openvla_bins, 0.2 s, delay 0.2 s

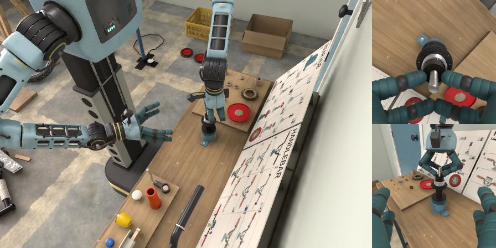R -83 -9 933, 92 -22 31, 37 73 -57, 112, tips 19 -66 131, 19 66 131, -19 66 131, -19 -66 131. L 100 -31 984, 6 60 80, -15 -78 60, 15, tips 19 15 109, 19 -16 109, -19 -7 105, -19 7 105. Base. Camera 905, -7 -60 -80

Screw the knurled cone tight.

128 128 128 128 128 128 255 128 128 128 128 128 128 128 128 128 128 128 128 128 128 128 128 125 124 28 128 133 131 128 122 132 128 127 129 128 128 128 128 128 128
